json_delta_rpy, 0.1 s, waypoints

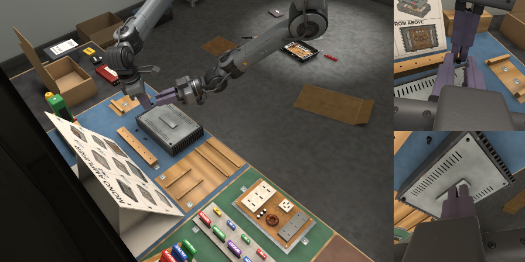R 288 -61 132, -18 11 -98, -52 -85 0, 3. L 248 -36 143, 83 -51 -22, -52 -85 0, 17. Base. Camera 645 677 868, -40 -53 -75, -74 66 -7

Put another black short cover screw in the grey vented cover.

{"right": {"position": {"x": 0.7, "y": -0.4, "z": -0.5}, "grip": 0.01}, "left": {"position": {"x": 9.6, "y": -6.9, "z": -3.0}, "rotation": {"roll": 0.0, "pitch": 0.1, "yaw": -0.1}}}
